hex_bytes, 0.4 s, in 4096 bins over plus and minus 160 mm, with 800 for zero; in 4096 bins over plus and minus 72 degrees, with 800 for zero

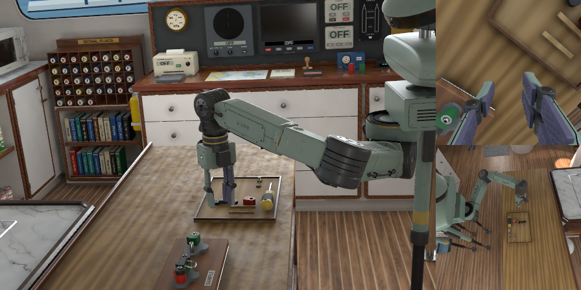R -37 589 1348, 0 100 0, 89 0 46, 37. Base. Camera 685, -2 31 95, 100 7 0

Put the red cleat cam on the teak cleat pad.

91494D81380580BC35B0F800800800
